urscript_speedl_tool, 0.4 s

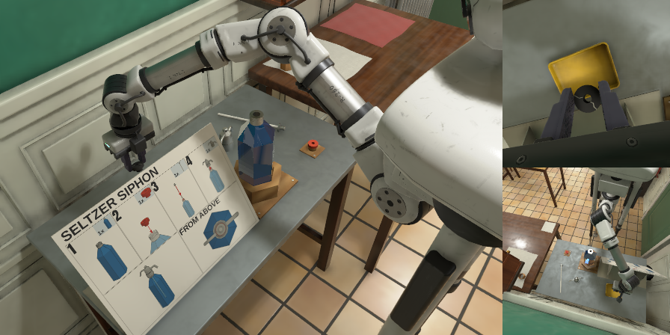R -300 713 716, -9 99 9, 68 -1 73, 30. Base. Camera 1632, -1 72 70, 100 1 0

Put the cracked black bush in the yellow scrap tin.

speedl(in_tool([-0.011, -0.001, 0.084, 0.00, 0.00, 0.00]), a=5)
rq_move(254)
set_base([0.000, 0.000, 0.000])
